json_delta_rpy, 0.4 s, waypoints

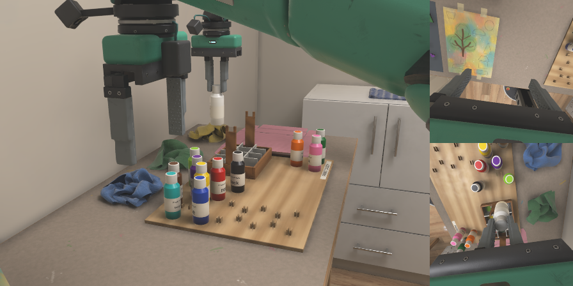R 634 -115 1068, 0 0 -100, 100 1 0, 22. L 509 408 1099, 0 0 -100, 0 -100 0, 110. Base. Camera 264 827 1242, 35 -89 -30, -93 -37 -1

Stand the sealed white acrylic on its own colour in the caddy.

{"right": {"position": {"x": 17.4, "y": -46.0, "z": -24.2}, "rotation": {"roll": -0.2, "pitch": -0.1, "yaw": -0.1}, "grip": 0.12}, "left": {"position": {"x": 0.1, "y": -0.2, "z": -0.4}, "rotation": {"roll": 0.1, "pitch": -0.1, "yaw": 0.0}}, "base": {"forward": 0.1, "left": -0.2, "turn_left": 0.0}}
